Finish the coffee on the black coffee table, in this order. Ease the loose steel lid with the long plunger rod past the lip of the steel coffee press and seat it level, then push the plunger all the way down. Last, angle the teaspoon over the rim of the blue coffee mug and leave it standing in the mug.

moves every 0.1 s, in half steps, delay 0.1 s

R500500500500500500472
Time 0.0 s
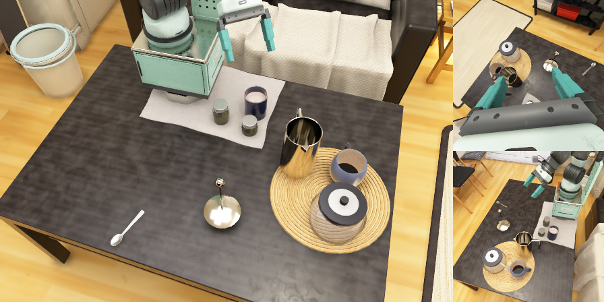C556 R507653422523573436407498465094e442575512

R495510490
R486526475502502500500
R475544455502504500500
R468556442502506500500
R466566434502506500500
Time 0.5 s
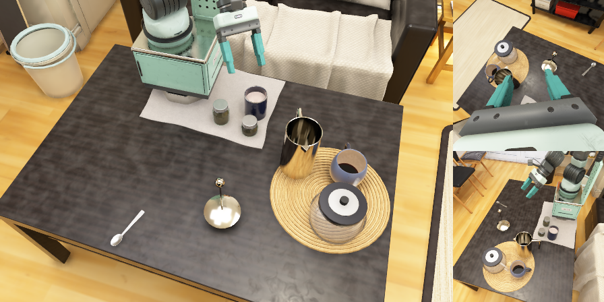C556 R504660415521574436406498467066e445575508

R464568432502504500500
R466564436502504500500
R475550447
R479542455500502500500
R479540459
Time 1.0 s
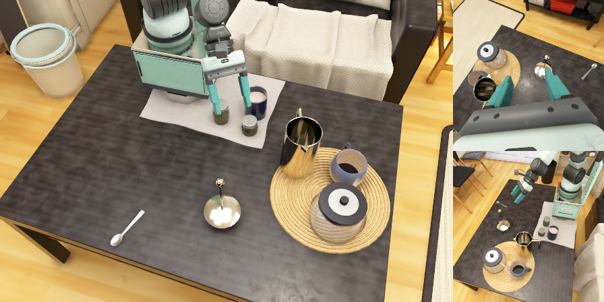C556 R495676398519575437405499470066e454577490

R475544455502500500500
R475544453
R475548449
R474552443500502498500
R472554444
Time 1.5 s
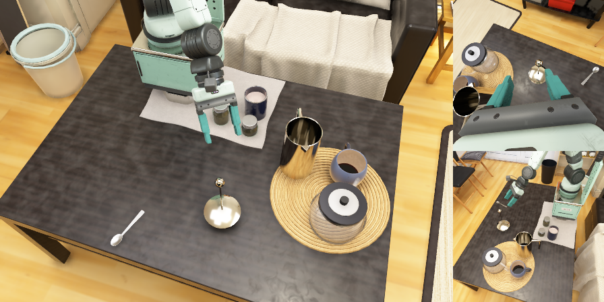C556 R489687387519576437405499470066e453582472

R477544453
R484530467
R491514483500498500500
R498504496
hold
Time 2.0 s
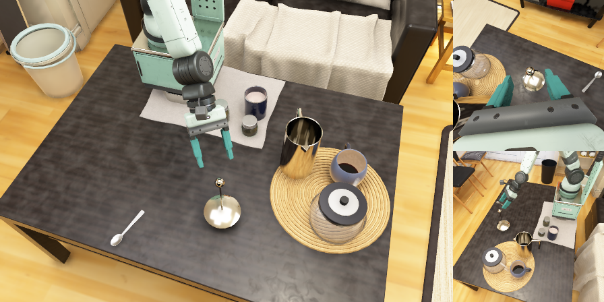C556 R484697376519576438405500470066e447590457

hold
R503520490
R507542478
R508558467
R508558463
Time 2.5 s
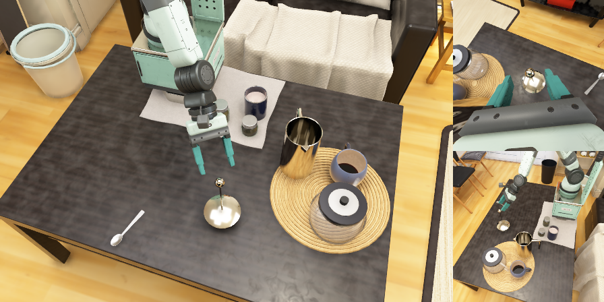C556 R485703373519576438405500470066e446593453

R508548467
R507530476
R503514488
hold
R500500500
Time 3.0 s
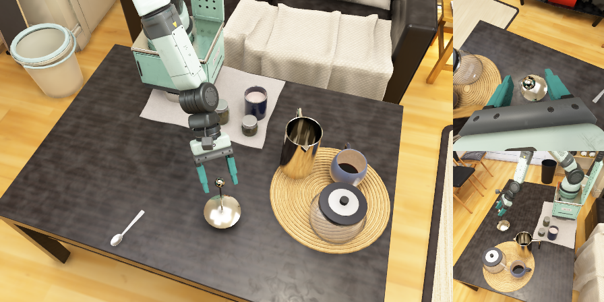C556 R487713367519576438405500470066e446603442

R500500500500500500460
R500500500500500500460
R500500500500500500460
R500500500500500500460
R500500500500500500460
R500500500500500500468
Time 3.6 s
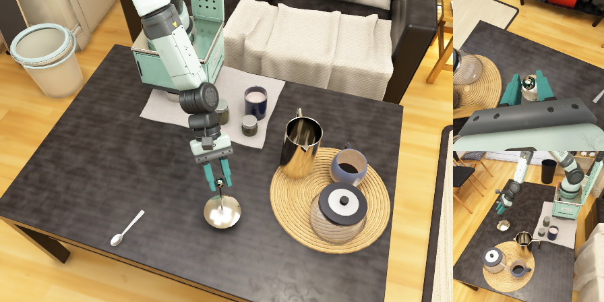C556 R487713367519576438405500470026e446603442

hold
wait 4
Re478508493
Re459514488
Re455518487
Re453520485
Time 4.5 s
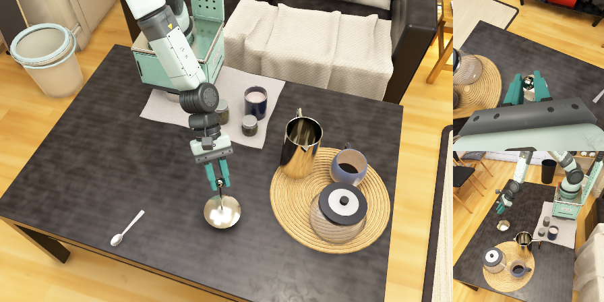C556 R487713367519576438404500470024e441604440

Re449524483
R502494500e453522489
R502476500
R502452500
R508424505498498500500
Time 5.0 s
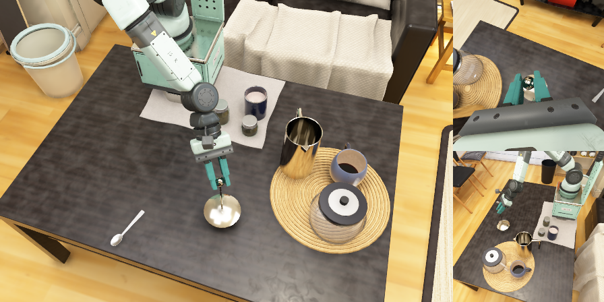C556 R487711367519576438404500470024e431608438

R517408511500496500500
R525400516500494500500e545430577
R533398520500492500500e531442574
R538400524500492500500e506458562
R542396527500490500500e483470551
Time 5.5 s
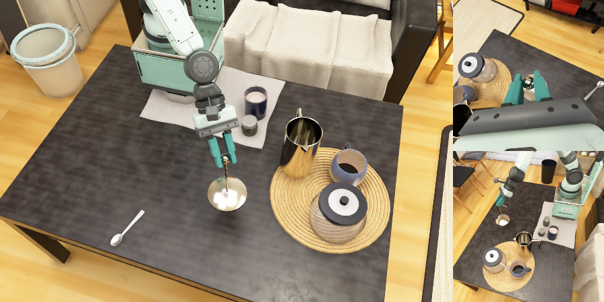C556 R491690370522576439406500467024e440591456

R546406533500488500500
R556408539500486500500
R565420546500484500500
R573434550500480500500
R582452555500478500500
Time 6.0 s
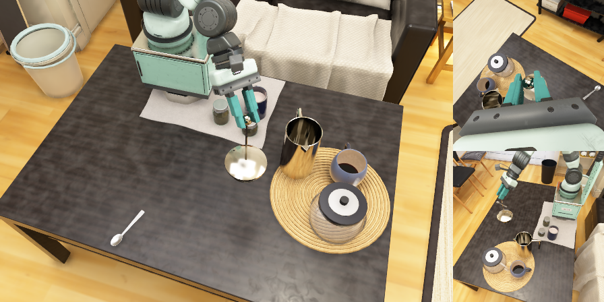C556 R506662380529576442411500455024e436585467

R588468561500478500500
R592484564500476500500
R594494566500476500500
R592502564500476500500
R592508564500476498500
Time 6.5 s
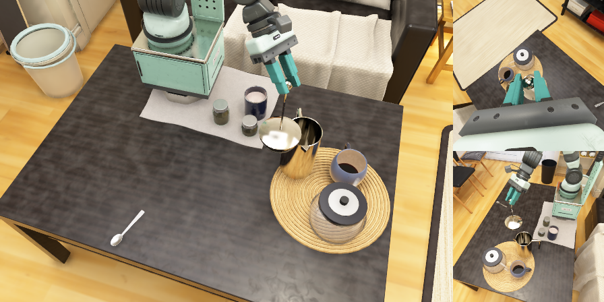C556 R530654397540577450422499437024e441584468

R571520550500484498500
R554530539500488500500
R529534522
R510532507
R500520502
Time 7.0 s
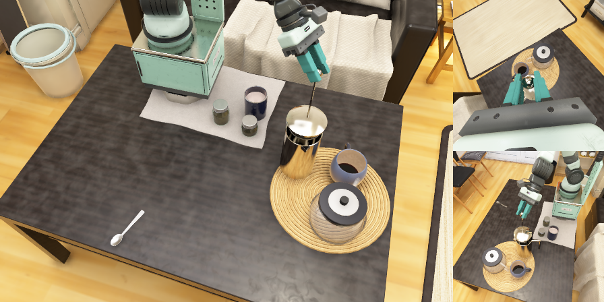C556 R547660409547576456432499427024e449586465

hold
hold
hold
R500502502
R500508504
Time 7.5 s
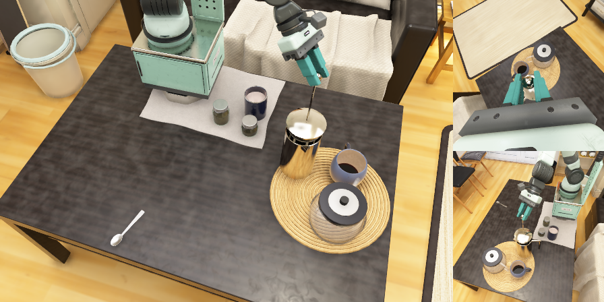C556 R548663410547576456432500427024e450586464

R500514504
R500516502
R498518500
R500520500
R500520500
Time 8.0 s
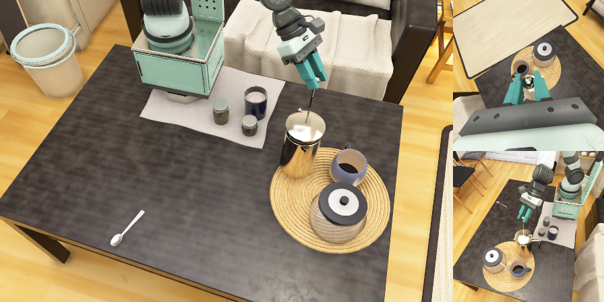C556 R548667410547576456432499427024e452586464

R500518500
R498518500
R500518500
R500514500
R500506500502500500500
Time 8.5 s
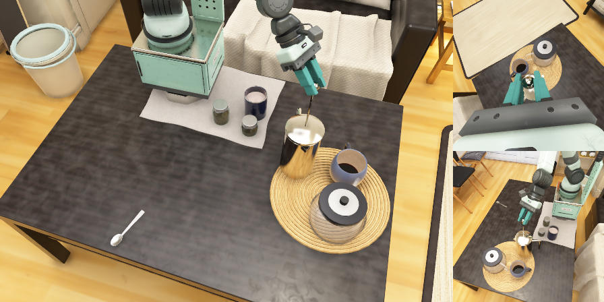C556 R548672410547576456432499427024e454587464

hold
hold
R500498502
R500496502
hold
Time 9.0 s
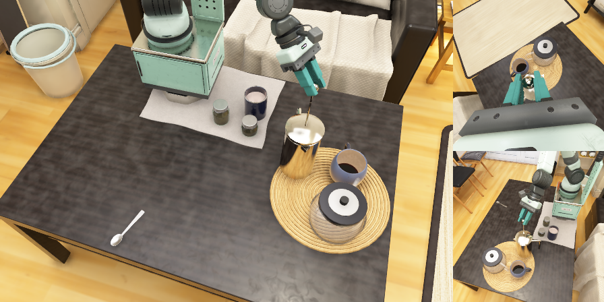C556 R548672410547577456432500427024e454587463

hold
R500504500
R498512502
R498516502
R500514500
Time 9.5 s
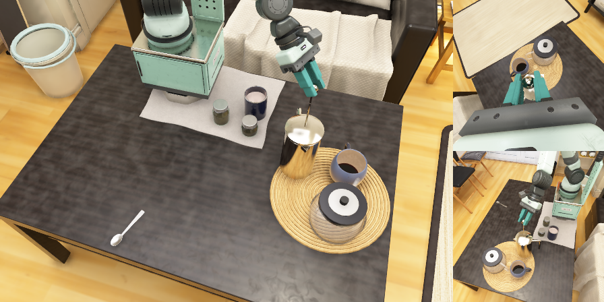C556 R547673411547577456432500427024e454587463

R500510500
hold
R500502500
hold
R500502500
R500514500
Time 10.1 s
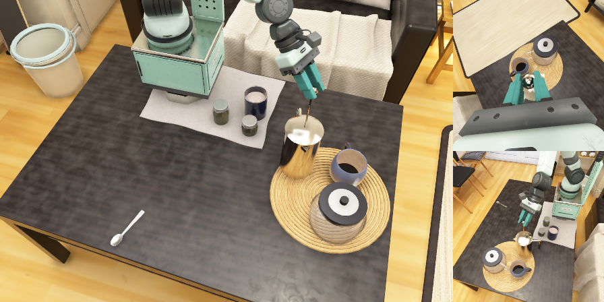C556 R547675411547577456432500427024e456587463

R500530500
R500538500
R500540500
R500540500
R500542500
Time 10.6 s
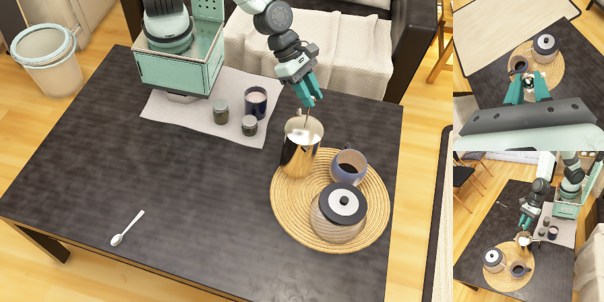C556 R548682410547576456432500427024e459589462

R500540500
R500540500
R500540500
R500540500
R500540500
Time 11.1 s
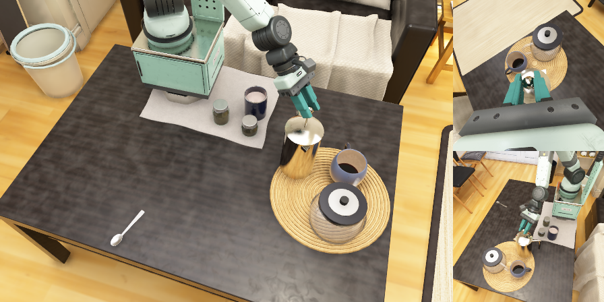C556 R548694410547576456432500427024e463593456

R500540500
R500540500
R500538500
R500534500
R500526500
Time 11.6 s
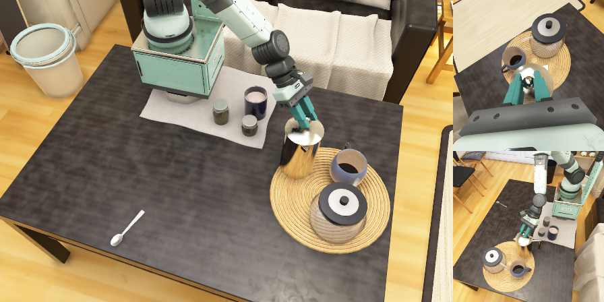C556 R548705410547576456432500427024e464601447

R500514500
R498506500
hold
hold
R500504500500500500520
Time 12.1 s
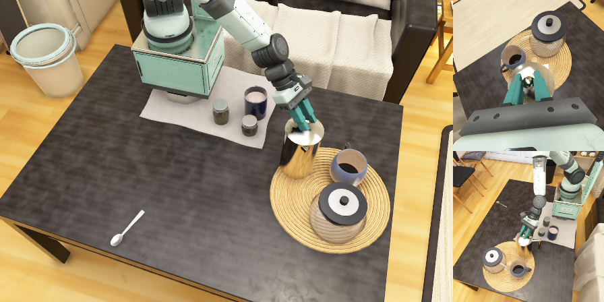C556 R548707410547576456432500427024e464603444

hold
R500502498
hold
hold
hold
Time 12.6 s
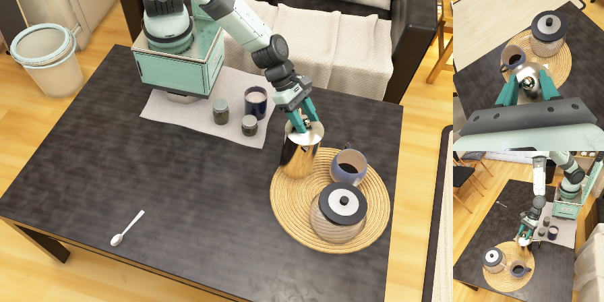C556 R548707410547576456432500427044e464604444

hold
hold
R494480506
R487460511
R473454510500504502500
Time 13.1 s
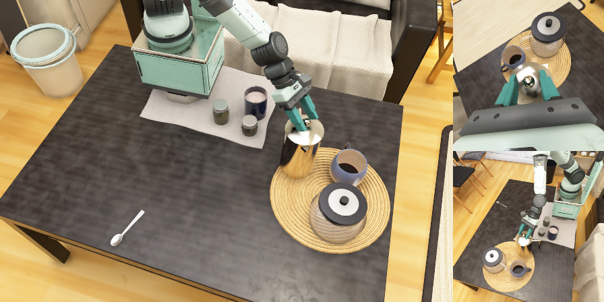C556 R547704411548576456432500427044e463602445

R456460503502510502500
R439480492502516502500
R427506480502520502500
R416526473502526502500
R408538468502532502500
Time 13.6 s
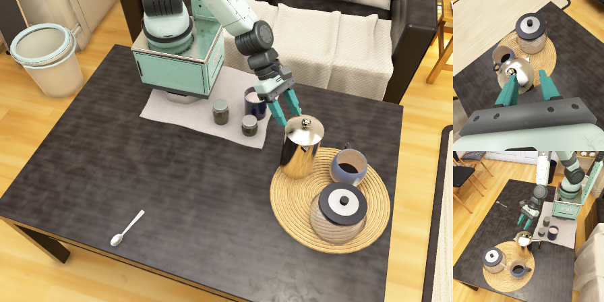C556 R532699409540577451423500437044e457593454

R402542464502534502500
R402542464502534502500
R402542464500534502500
R402544466500534502500
R404542466500534500500e460530468
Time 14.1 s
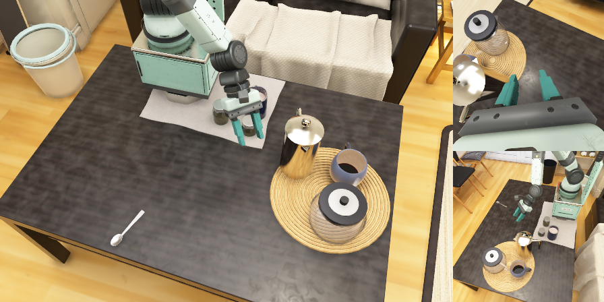C556 R505710399522579442407500464044e447597448

R402542466500536500500e460532468
R404542466500536502500e464530472
R404542466500534502500
R400542466500536500500
R402540468500536500500
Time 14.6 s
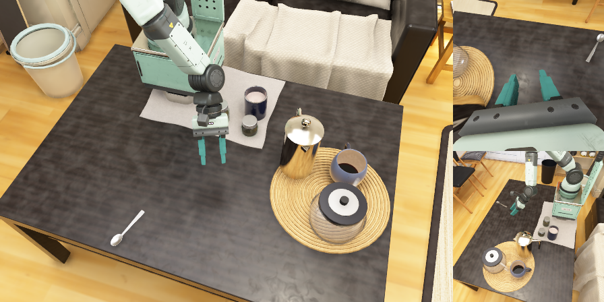C556 R479722390502579438400499496044e437606439

R400542466500536500500
R404542468498534502500
R400542468498534502500
R404540470498534500500
R404540468498534500500
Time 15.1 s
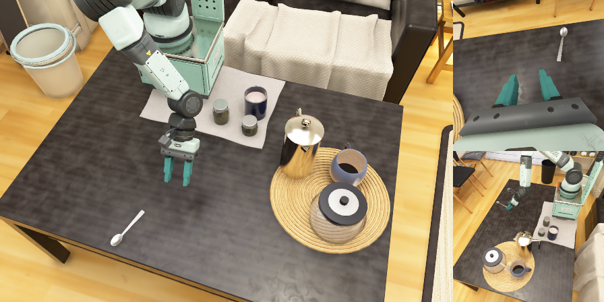C556 R454732382483578440403499526044e427615433

R406542470498532500500
R408540472498530500500
R420534473498526502500e467538488
R435526478498520502500
R455518487498514500500
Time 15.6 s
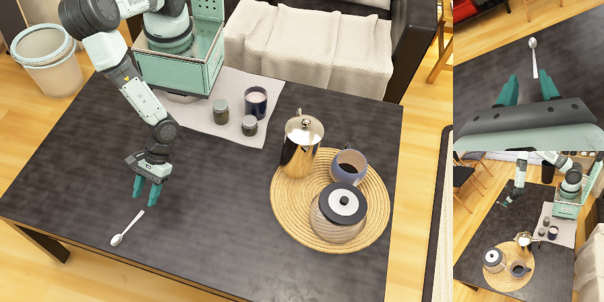C556 R427744373465577447416500554044e418626429

R478510493498508500500
hold
R500500500
hold
R500502500500500500492
R500518496
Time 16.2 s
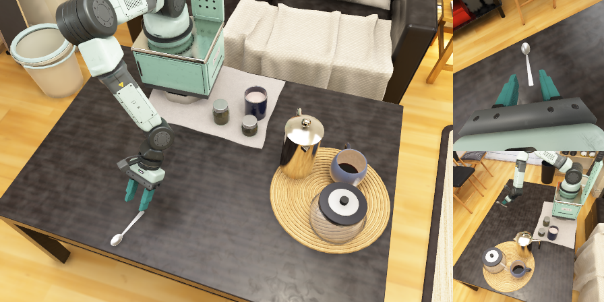C556 R423746372463577448419500558044e416629429

R496536492
R493548490
R496552492
R498546494500498500500
R498532498
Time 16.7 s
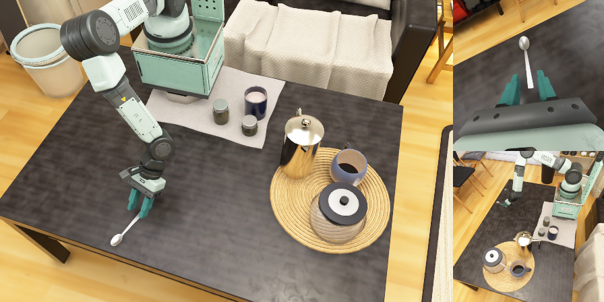C556 R422757370463577448419500558036e415638425

R500516500
hold
hold
R500500500500500500464
hold
hold
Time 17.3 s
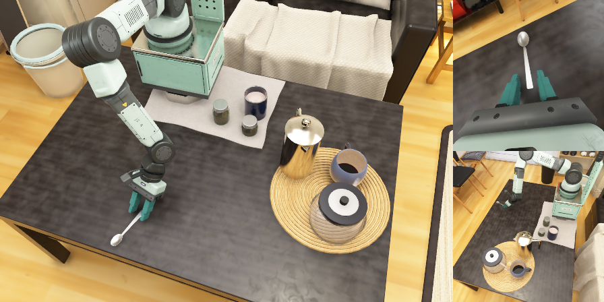C556 R422760370463577447418500558036e415642424

hold
hold
hold
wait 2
R500484500
R502464500500502500500
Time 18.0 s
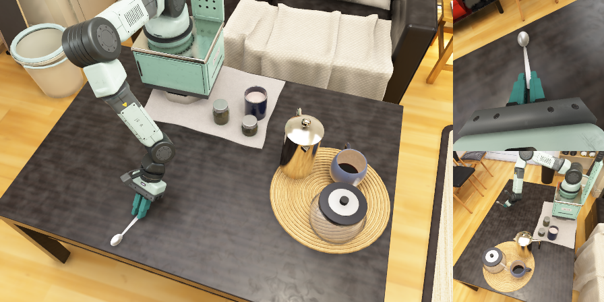C556 R422760370463577447418500558012e415642424

R506440500498508494500
R514424501493514488500e494436528
R524408505491520483500e494428534
R536404506489522479500
R542402505489524477500
